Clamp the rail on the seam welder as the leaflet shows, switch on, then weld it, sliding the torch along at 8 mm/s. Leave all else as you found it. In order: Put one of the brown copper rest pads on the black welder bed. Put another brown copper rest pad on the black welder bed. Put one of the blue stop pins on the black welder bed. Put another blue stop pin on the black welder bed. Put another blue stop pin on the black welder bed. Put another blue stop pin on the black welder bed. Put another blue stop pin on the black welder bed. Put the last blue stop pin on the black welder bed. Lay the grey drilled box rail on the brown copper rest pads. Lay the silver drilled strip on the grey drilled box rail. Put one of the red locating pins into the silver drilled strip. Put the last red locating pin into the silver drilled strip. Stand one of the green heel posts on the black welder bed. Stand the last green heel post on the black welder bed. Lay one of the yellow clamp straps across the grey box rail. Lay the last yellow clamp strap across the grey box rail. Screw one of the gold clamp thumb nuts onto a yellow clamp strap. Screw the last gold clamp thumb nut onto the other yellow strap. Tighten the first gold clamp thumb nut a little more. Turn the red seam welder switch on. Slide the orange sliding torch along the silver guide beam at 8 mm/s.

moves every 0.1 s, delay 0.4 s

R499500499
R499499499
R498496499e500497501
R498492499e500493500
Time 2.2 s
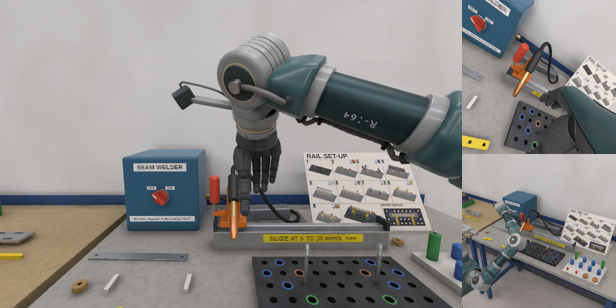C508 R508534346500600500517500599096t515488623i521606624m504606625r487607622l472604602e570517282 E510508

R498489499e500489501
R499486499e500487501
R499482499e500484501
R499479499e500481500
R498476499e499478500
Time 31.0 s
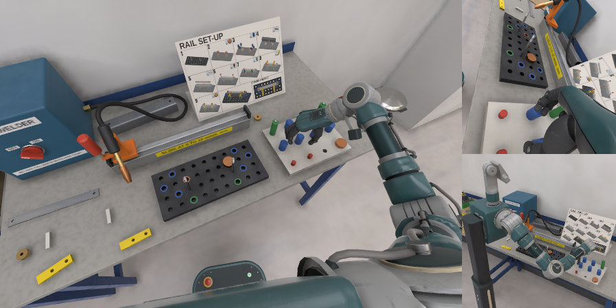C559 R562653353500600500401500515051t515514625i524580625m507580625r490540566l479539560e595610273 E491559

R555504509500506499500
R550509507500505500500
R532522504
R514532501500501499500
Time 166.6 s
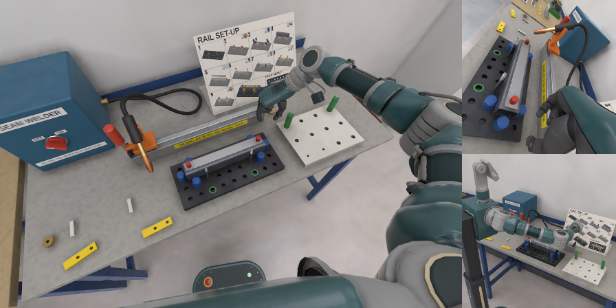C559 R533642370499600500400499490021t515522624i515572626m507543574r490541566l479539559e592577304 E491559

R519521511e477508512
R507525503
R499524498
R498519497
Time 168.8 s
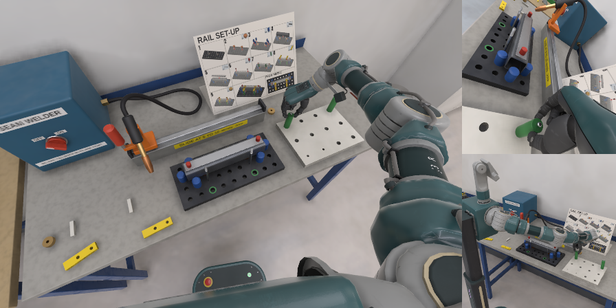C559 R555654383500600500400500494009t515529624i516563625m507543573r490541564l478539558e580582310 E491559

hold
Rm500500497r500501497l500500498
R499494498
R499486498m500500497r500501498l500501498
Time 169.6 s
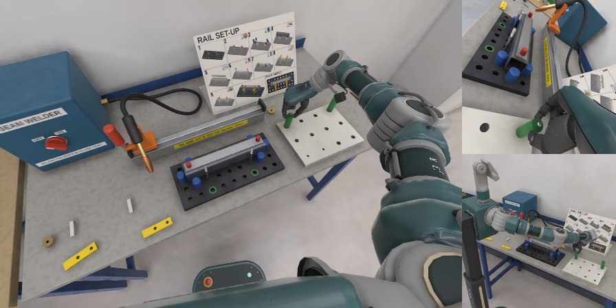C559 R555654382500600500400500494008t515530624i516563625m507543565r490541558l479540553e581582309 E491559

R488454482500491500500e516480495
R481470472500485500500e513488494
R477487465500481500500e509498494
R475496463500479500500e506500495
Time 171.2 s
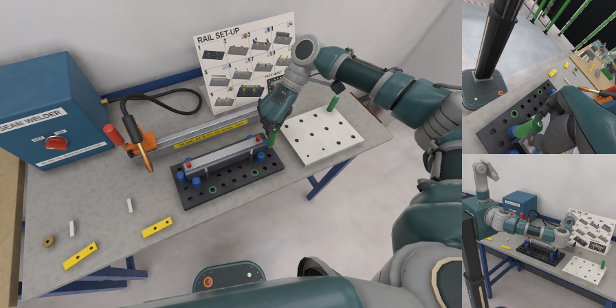C559 R530630344500600500432500427009t516530624i515563625m507545563r490543556l478542551e595572303 E491559

R497540494e492515501
R499533498t500521493e494511500
R500520499
hold
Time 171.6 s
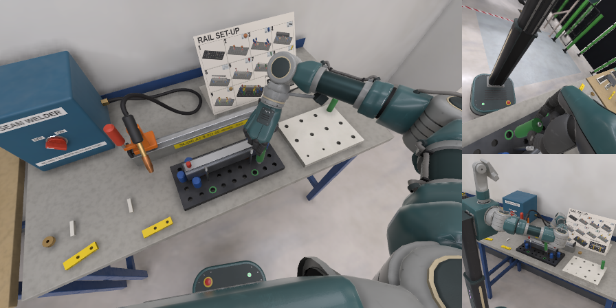C559 R521635331500600500453500412009t516530624i515563625m507545563r490543556l478542551e592576305 E491559

R499501498
hold
hold
hold
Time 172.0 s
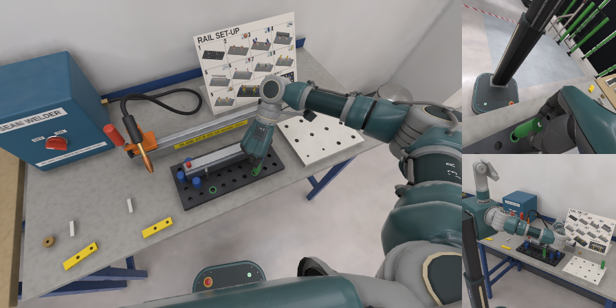C559 R520648330500600500455499411009t516530624i515563625m507545563r490543556l478542551e589581305 E491559

hold
hold
R500499500
hold
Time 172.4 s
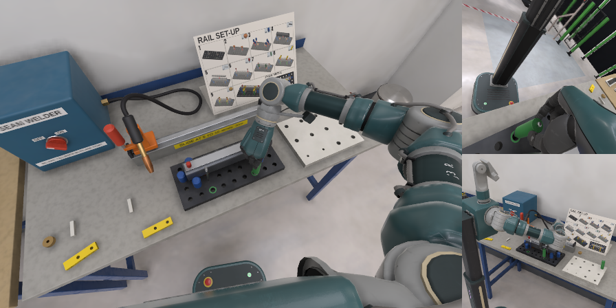C559 R521649330500600500455500411009t515530624i515563625m507545563r490543556l478542551e589581305 E491559

hold
hold
R498499499
R498500500
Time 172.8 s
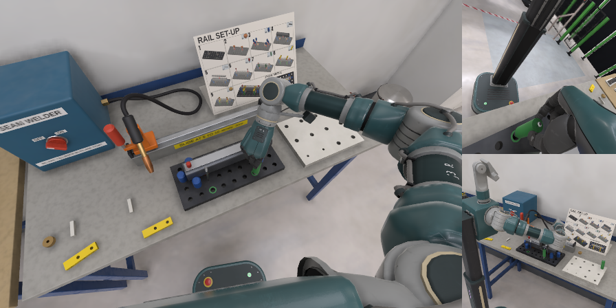C559 R521649330500600500455500411009t515530624i515563625m507545563r490543556l478542551e589581305 E491559

R497501501
R498503501
R498504500
R499505499
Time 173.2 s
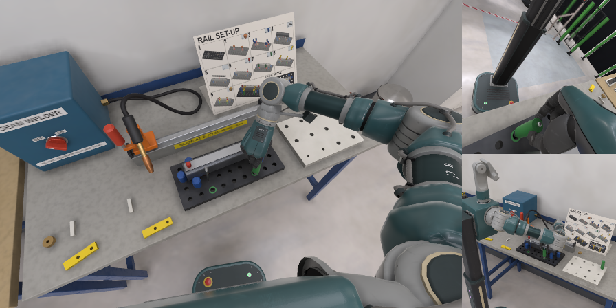C559 R521649330500600500455500411009t515530624i515563625m507545563r490543556l478542551e589581305 E491559

R499504499
R500504499
R499504500
R499505499
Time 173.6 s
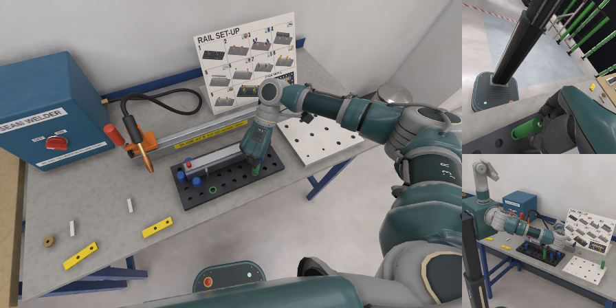C559 R520651331500600500455500411009t515530624i515563625m507545563r490543556l478542551e588582305 E491559

R499505499
R499505498
R499504499
hold
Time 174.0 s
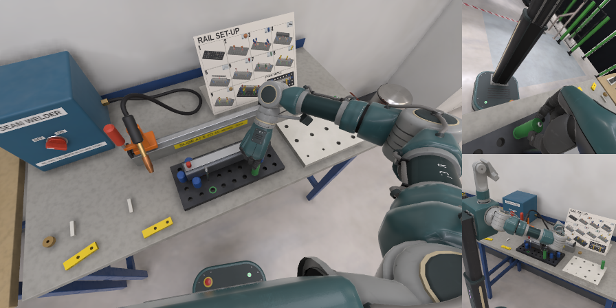C559 R520653331500600500455500411009t515530624i515563625m507545563r490543556l478542551e588583305 E491559

hold
hold
Rt500511497i502489497
Rt499500500i500499500
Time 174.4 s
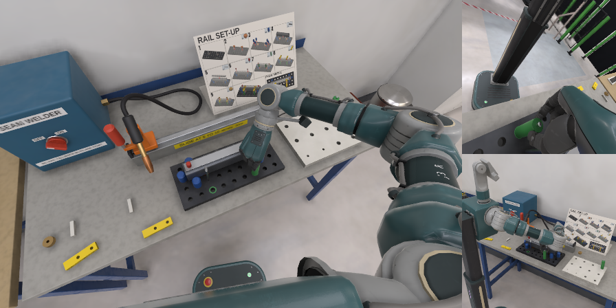C559 R520655331500600500455500411009t515530624i515563625m507545563r490543556l478542551e587584305 E491559

Rt500499500i500501500
R499498499t500499500i500501500
R499492499t500499500i500502500
R500484499t500498500i500502500
R504478502500504500500t500493500i500507500m500498503r500498503l500499503
R508476506500508500500t500494500m500499506r500499503
R515483512500514500500m500500506r500498506l501498506
R519492516500518500500t500499500m499500506r500500504l501499504e515490492
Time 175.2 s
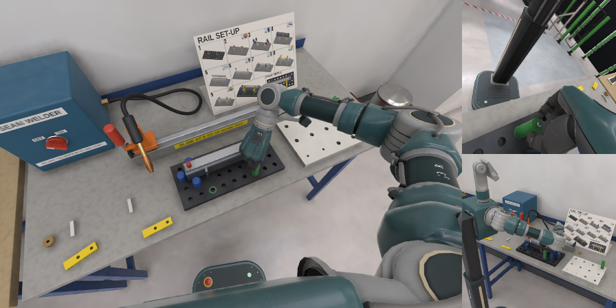C559 R520654331500600500455500411013t515527624i515565626m507545563r490543556l478542551e587584305 E491559

R522499518500520499500m499500505r500500504e515493490
R521499518501520500500m500500502r500500502l500500502e514494490
R521500518500520500500m500500502r500500502
R522500518500520500500m500500502r500500502l500500502
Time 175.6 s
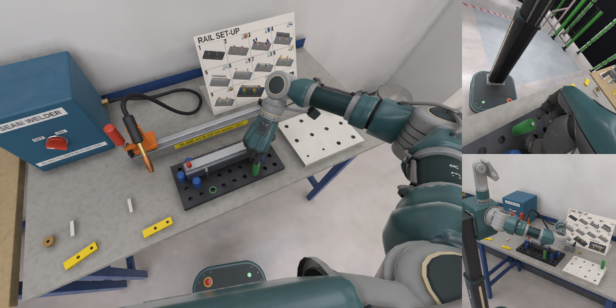C559 R523646334499600500447500415022t515521624i515572626m507544568r490541560l478540554e591580304 E491559

R522500518500520500500
R522500517501520500500r500499501l501500501
R521499518501520500500
R521499518501520500500
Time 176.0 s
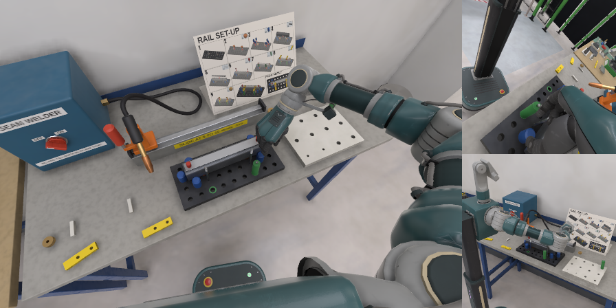C559 R532646342500600500425500433022t515521624i515573626m506544572r490541564l478539558e597577300 E491559

R521499518500520500500
R521499518500520500500
R521499517500520500500
R522499517501520499500
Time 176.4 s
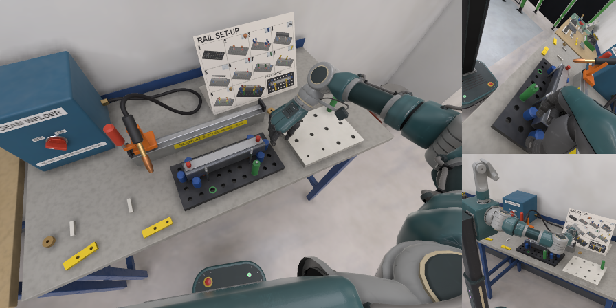C559 R541646350499600500410499457022t515521624i515573626m506544574r490541566l479539559e601577296 E491559

R522499518501520499500
R522499518501520500500
R521500518500520500500e503496497
R521499517500520500500
